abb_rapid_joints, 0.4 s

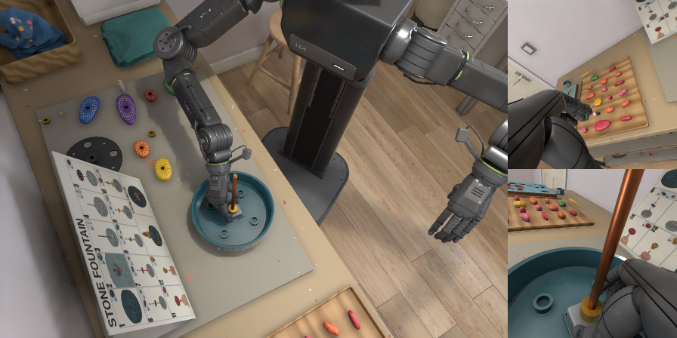R joints 53 33 -77 99 40 -44 69, 520 6 58, -10 47 -88, 98 21 0, 20, tips 13 17 104, 13 64 105, 5 36 60, -8 33 52, -18 33 47. L joints -59 75 86 126 85 -81 21, 378 424 325, 0 0 -100, -100 0 0, 81, tips 13 10 103, 18 -89 104, 3 -90 105, -11 -90 102, -24 -88 86. Torso joints 740. Base. Camera 884 227 1068, -43 -21 -88, -55 83 7
T_ROB_R: MoveAbsJ [52.7,33.3,-76.9,98.7,39.8,-43.6,68.8], vmax, fine, tool0;
T_ROB_R: g_MoveTo 20.5;
T_ROB_R: Set_thumb [12.5,16.7,104.1];
T_ROB_R: Set_index [13.0,63.5,105.0];
T_ROB_R: Set_middle [5.4,36.1,59.9];
T_ROB_R: Set_ring [-8.1,33.4,52.1];
T_ROB_R: Set_little [-18.2,33.0,46.6];
T_ROB_L: MoveAbsJ [-58.9,75.4,85.7,125.8,85.4,-81.0,21.5], vmax, fine, tool0;
T_ROB_L: g_MoveTo 80.6;
T_ROB_L: Set_thumb [12.6,10.4,103.3];
T_ROB_L: Set_index [17.7,-89.1,104.2];
T_ROB_L: Set_middle [3.3,-89.6,105.2];
T_ROB_L: Set_ring [-10.5,-90.1,102.1];
T_ROB_L: Set_little [-23.7,-87.9,85.7];
Set_torso [740.3];
Set_base [0.0,0.0,0.0];

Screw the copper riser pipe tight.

T_ROB_R: MoveAbsJ [61.2,26.5,-78.7,72.9,104.6,-48.1,-14.5], vmax, fine, tool0;
T_ROB_R: g_MoveTo 19.5;
T_ROB_R: Set_thumb [12.4,17.0,104.1];
T_ROB_R: Set_index [12.5,61.1,105.1];
T_ROB_R: Set_middle [5.4,36.2,62.1];
T_ROB_R: Set_ring [-8.1,33.3,54.7];
T_ROB_R: Set_little [-17.8,33.0,49.1];
T_ROB_L: MoveAbsJ [-58.9,75.4,85.7,125.7,85.4,-81.0,21.4], vmax, fine, tool0;
